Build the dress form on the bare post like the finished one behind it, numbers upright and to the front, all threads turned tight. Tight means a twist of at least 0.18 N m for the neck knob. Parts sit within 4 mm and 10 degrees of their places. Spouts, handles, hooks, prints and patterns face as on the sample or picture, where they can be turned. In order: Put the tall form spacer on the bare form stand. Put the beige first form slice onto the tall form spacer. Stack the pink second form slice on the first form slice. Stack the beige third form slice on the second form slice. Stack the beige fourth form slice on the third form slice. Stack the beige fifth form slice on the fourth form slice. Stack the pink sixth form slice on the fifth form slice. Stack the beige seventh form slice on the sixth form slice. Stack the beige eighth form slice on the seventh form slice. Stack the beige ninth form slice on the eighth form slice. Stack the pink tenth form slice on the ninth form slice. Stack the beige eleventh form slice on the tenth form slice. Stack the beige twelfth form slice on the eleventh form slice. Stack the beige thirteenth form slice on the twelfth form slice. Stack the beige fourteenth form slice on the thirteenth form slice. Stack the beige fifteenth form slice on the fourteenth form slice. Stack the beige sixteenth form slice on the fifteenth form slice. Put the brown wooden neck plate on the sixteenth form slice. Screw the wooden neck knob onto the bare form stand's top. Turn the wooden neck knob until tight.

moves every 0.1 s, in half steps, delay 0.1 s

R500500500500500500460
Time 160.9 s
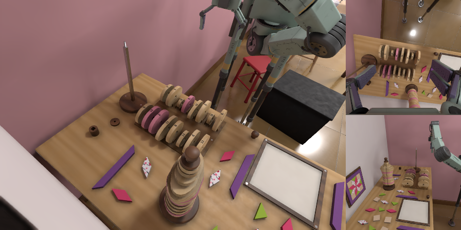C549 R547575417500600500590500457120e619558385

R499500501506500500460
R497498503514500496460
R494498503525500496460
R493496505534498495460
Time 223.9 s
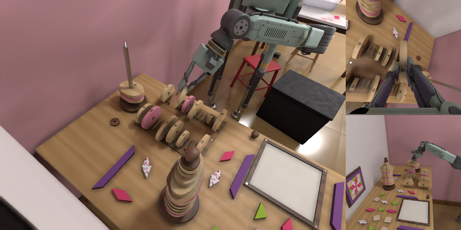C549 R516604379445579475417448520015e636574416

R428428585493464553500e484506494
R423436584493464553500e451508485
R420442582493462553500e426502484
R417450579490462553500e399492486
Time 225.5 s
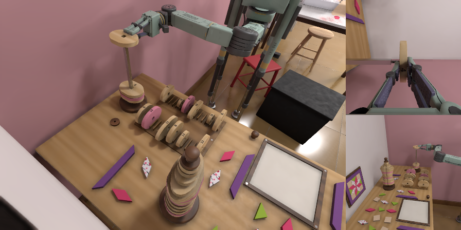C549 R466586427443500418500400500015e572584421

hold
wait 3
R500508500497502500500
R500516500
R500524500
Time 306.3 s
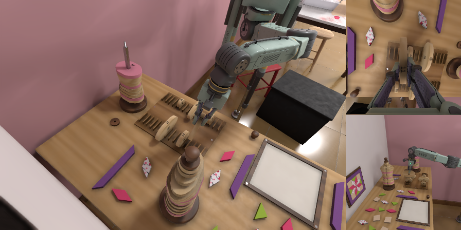C549 R532624360478597493411483543015e619578412

R446410578493464553500e580494516
R440408581493462553500e570498518
R437416581493464553500e550508510
R432416584493464553500e533502508
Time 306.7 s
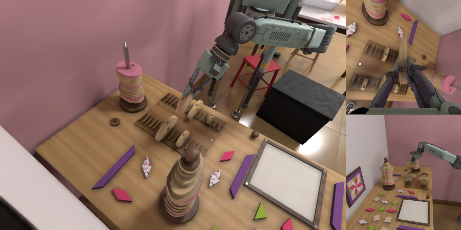C549 R521606375449583477414453522015e635574416

R429424581491464551500e512496505
R425428583491464551500e487498496
R419436583491464551500e458504486
R415440582493464553500e425518475
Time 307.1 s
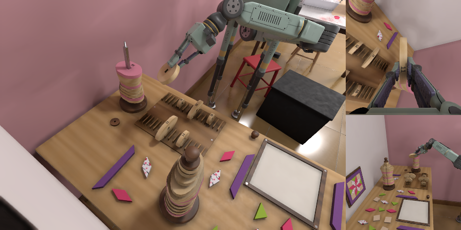C549 R506590392431559457433426507015e638574417

R410450581491462554500e394512477
R410458578490462553500
R410470575491464551500
R409482574492466550500
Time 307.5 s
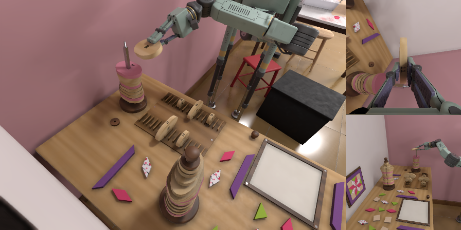C549 R488581409429529436463407498015e618575413

R413502569492468544500
R419516562493474537500e349512535
R432526554494480530500
R448528539495486520500
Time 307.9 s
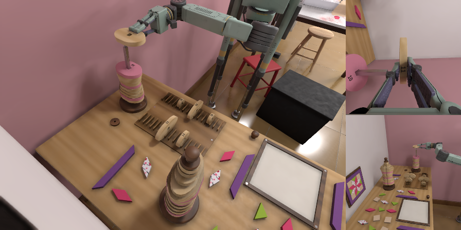C549 R471581423439506421493400498015e585576417

R471524523496492510500
R489518506
hold
hold
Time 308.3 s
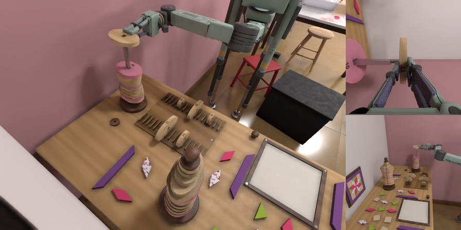C549 R465586427443500418500400500015e572580422

R500500500
hold
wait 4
R500506500501500501500
R501516501501502501500
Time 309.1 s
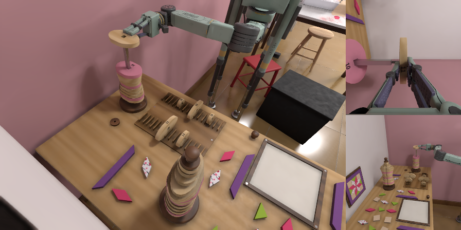C549 R465586427443500418499400500015e572580422

R501524501
R500526500
R500526500
R500526500e497506500
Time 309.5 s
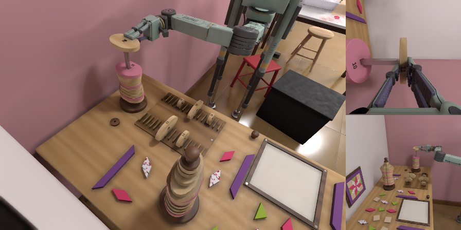C549 R466591427442501418500400499015e572583421

R500528500
R500532500
R500546500
R500558500
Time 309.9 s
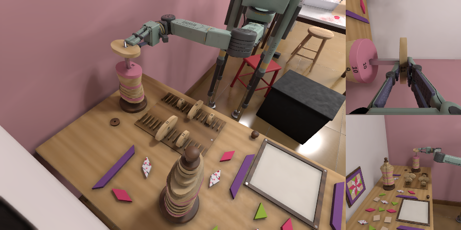C549 R466597427442501418500400499015e571585421

R500562500e490528499
R500554500e493522499
R500544500e496516499
R500534500e494518500
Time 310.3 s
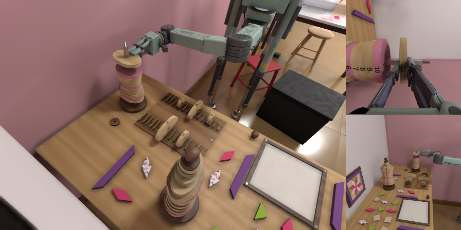C549 R466609427442500418500400500015e570590420

R500518500
R500510500
hold
hold
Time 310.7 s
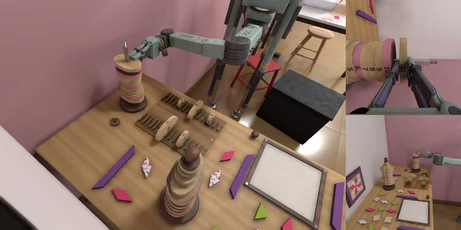C549 R466613427442501418500400499015e569593420

hold
hold
hold
R500498500
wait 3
R500498500500500500510
R500498500500500500505
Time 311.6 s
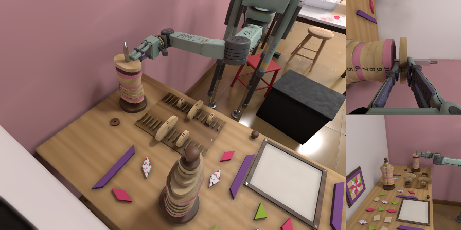C549 R466613427442501418500400499015e569593420

hold
hold
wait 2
R507500507
R511500515
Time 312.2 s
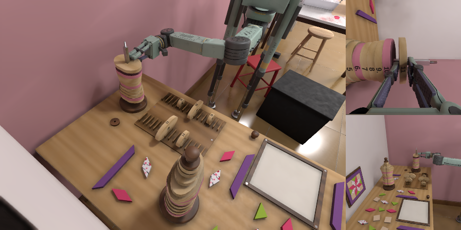C549 R466613427442501418500400499021e569593420

R517500523
R518500530
R524500536
R526500537e494496503
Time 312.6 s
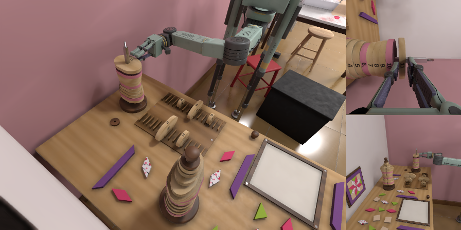C549 R469613432442501418500400499021e569593420

R528502528501506493500e513484495
R528504514502512483507
R527506500506518473500
R526510489507524466500
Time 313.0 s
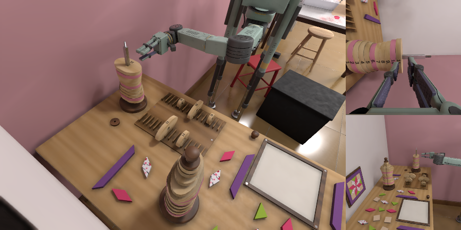C549 R475613437438506422492400498024e571591420

R529514477508528459500
R531518469506532454500
R529520459509534451500
R530524452510536450500
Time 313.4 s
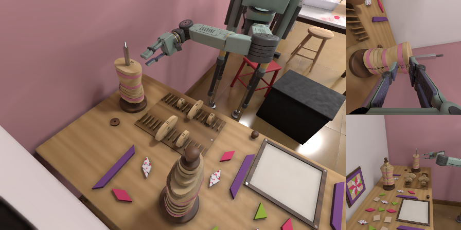C549 R481616432429530437463407498028e589585413

R531524442510538450500e610452501
R534526433509538449500e595468503
R533530425509538449500e569492501
R533534419510538447500e545498501
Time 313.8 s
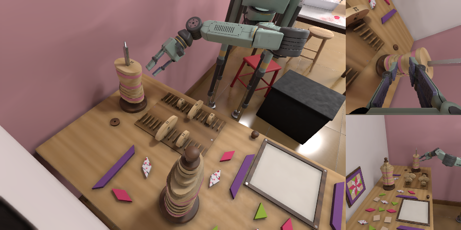C549 R487622420431559458433426507028e611577412

R531536415509538449500
R531534415509538449500
R533540414510538447500
R533542414510538447500
